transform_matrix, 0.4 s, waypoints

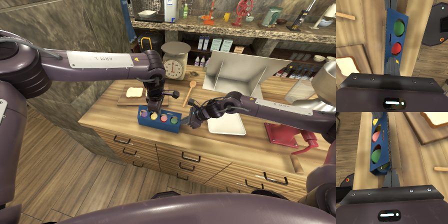R 499 -134 37, 27 59 -76, 93 -37 4, 1. L 524 -11 113, 9 -4 -99, -93 36 -10, 0. Base. Camera 131 -11 585, 63 -8 -77, -12 -99 0
right matrix: 0.259 0.927 0.272 0.499 0.719 -0.373 0.587 -0.134 0.645 0.043 -0.763 0.037; gripper: 0.001
left matrix: -0.366 -0.926 0.093 0.524 -0.930 0.364 -0.042 -0.011 0.005 -0.101 -0.995 0.113; gripper: 0.000
base: 0.000 0.000 0.000

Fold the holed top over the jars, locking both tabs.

right matrix: 0.258 0.928 0.269 0.499 0.720 -0.370 0.587 -0.134 0.644 0.042 -0.764 0.035; gripper: 0.000
left matrix: -0.367 -0.930 0.013 0.540 -0.930 0.367 -0.014 -0.017 0.008 -0.017 -1.000 0.091
base: 0.000 0.000 -0.001
